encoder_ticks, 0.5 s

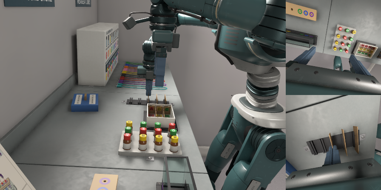R joints 91 46 -116 114 -100 67 -20, 390 -190 52, 0 0 -100, -100 0 0, 0. L joints 100 66 -87 121 -80 99 -125, 376 272 255, 0 0 -100, 0 -100 0, 110. Torso joints 472. Base. Camera 414 942 426, 0 -95 -32, -100 -2 5
3083,2572,727,3345,909,2808,1816,0,3191,2801,1059,3420,1139,3170,630,110,472,0,0,2048

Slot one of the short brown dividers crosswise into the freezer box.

3132,2447,761,3372,965,2846,1661,0,3211,2800,1043,3418,1148,3169,629,110,468,0,0,2048
